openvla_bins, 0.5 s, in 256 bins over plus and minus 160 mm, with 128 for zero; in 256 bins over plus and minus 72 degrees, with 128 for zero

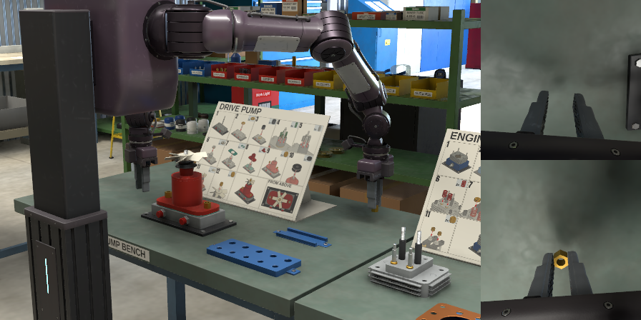R 348 111 1762, 2 97 23, 63 -19 75, 16. L -281 75 1955, 1 97 24, 57 19 -80, 29. Base. Camera 574, -1 -97 -23

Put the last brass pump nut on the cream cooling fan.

45 90 112 128 112 124 27 128 128 128 128 128 128 68 128 128 128
